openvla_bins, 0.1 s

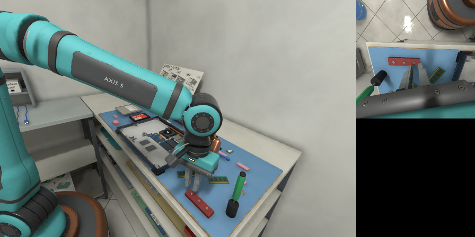R 41 190 467, -6 90 44, -82 -29 49, 16. Camera 431, 5 -90 -43

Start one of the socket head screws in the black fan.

128 129 128 128 128 128 36
